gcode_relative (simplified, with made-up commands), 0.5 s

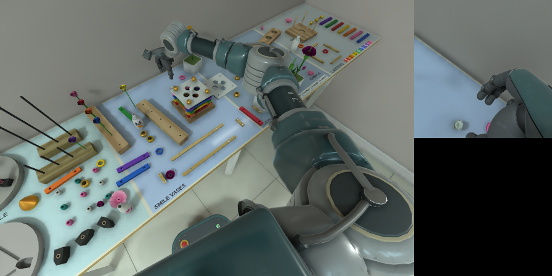R 754 -142 106, 1 -1 -100, 97 23 0, 50, tips 15 14 125, 24 79 126, 6 79 125, -10 40 66, -21 39 60. Base. Head -26 60. Camera 115 -32 618, 44 -21 -87, -43 -90 0

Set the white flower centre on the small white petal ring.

G91 G1 X4.1 Y-4.1 Z-66.6 A0.0 B0.0 C0.0 S29.8
M100 (thumb) 0.1 7.4 0.0
M100 (index) 0.0 -10.5 0.0
M100 (middle) 0.0 -7.9 0.0
